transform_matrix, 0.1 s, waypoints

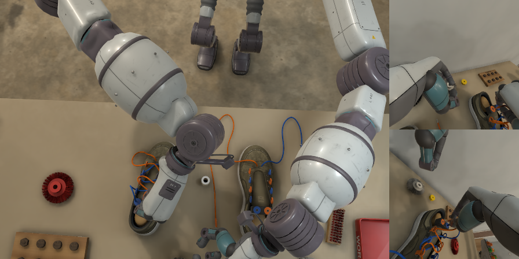R 945 -131 174, 8 -50 -86, 97 -17 19, 0, tips 21 48 153, 25 68 155, 9 55 79. L 1030 7 174, -17 -67 -73, -98 8 15, 4, tips 24 -41 133, 27 -76 135, 8 -54 93. Base. Camera 980 5 1023, -27 -6 -96, -16 99 -1
right matrix: 0.244 0.966 0.085 0.945 0.850 -0.171 -0.498 -0.131 -0.467 0.193 -0.863 0.174; gripper: 0.000; thumb: 0.021 0.048 0.153; index: 0.025 0.068 0.155; middle: 0.009 0.055 0.079
left matrix: 0.041 -0.984 -0.171 1.030 -0.741 0.085 -0.666 0.007 0.670 0.154 -0.726 0.174; gripper: 0.004; thumb: 0.024 -0.041 0.133; index: 0.027 -0.076 0.135; middle: 0.008 -0.054 0.093
base: 0.000 0.000 0.000

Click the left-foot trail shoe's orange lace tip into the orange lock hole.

right matrix: 0.247 0.965 0.093 0.945 0.840 -0.165 -0.517 -0.129 -0.484 0.206 -0.851 0.172; gripper: 0.001; thumb: 0.022 0.060 0.149; index: 0.026 0.057 0.151
left matrix: 0.040 -0.985 -0.170 1.029 -0.741 0.085 -0.666 0.007 0.670 0.153 -0.726 0.175; index: 0.027 -0.075 0.136; middle: 0.008 -0.055 0.093
